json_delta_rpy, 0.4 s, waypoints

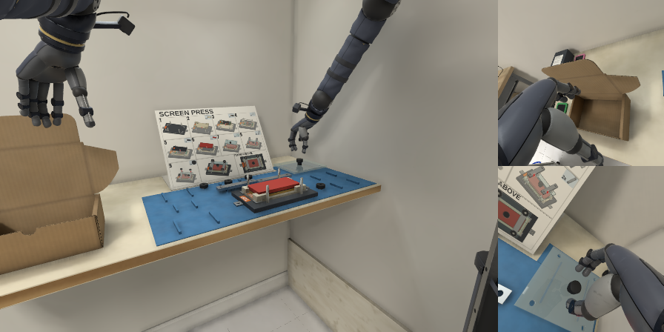R 335 -670 90, 0 0 -100, 81 -59 0, 46, tips 15 16 124, 24 77 125, 6 77 126, -10 40 66, -22 39 60. L 595 30 267, 0 0 -100, -100 0 0, 96, tips 15 12 123, 21 -106 124, 4 -106 125, -13 -107 122, -28 -104 102. Camera 82 308 301, 43 -86 -27, -90 -44 -3

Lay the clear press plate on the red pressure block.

{"right": {"position": {"x": -0.6, "y": -23.4, "z": -12.9}, "rotation": {"roll": -0.2, "pitch": 0.0, "yaw": 0.0}, "grip": 0.47, "thumb": {"thumb_x": 0.2, "thumb_y": -0.3, "thumb_z": 0.3}, "index": {"index_x": 0.0, "index_y": 0.3, "index_z": 0.2}, "middle": {"middle_x": 0.0, "middle_y": -0.1, "middle_z": 0.0}, "ring": {"ring_x": -0.3, "ring_y": 0.0, "ring_z": -0.3}, "little": {"little_x": 0.2, "little_y": 0.0, "little_z": 0.0}}, "left": {"position": {"x": 0.1, "y": -0.2, "z": -0.1}}}
